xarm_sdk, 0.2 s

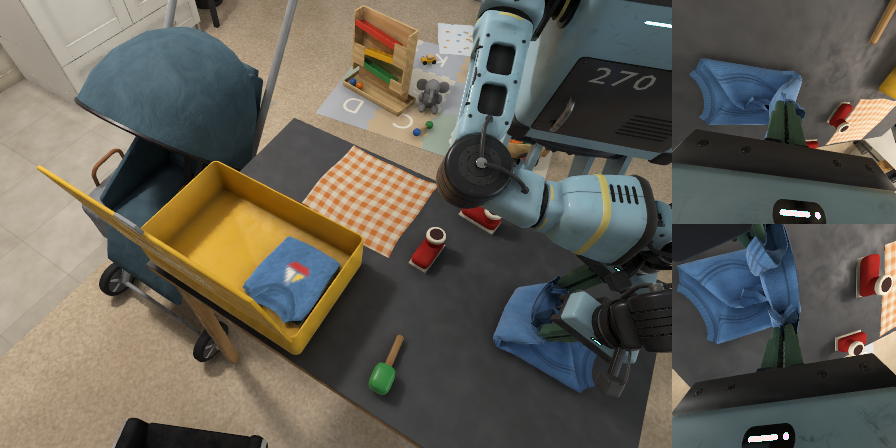R 355 -28 114, 2 -36 -93, -34 -88 33, 5. L 462 -60 115, -19 -29 -94, -26 -90 34, 2. Base. Camera 807 -341 806, -54 -16 -82, -28 96 0
right.set_servo_cartesian([355.2, -27.9, 113.9, 160.6, -7.8, -18.4])
right.set_gripper_position(37)
left.set_servo_cartesian([461.7, -60.5, 114.7, 160.3, 5.3, -18.1])
left.set_gripper_position(17)
base.move(0.0, 0.0, 0.0)

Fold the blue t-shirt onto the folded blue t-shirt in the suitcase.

right.set_servo_cartesian([360.8, -10.8, 105.7, 158.1, -8.6, -18.2])
right.set_gripper_position(50)
left.set_servo_cartesian([468.1, -42.7, 106.3, 157.6, 5.6, -18.4])
left.set_gripper_position(0)
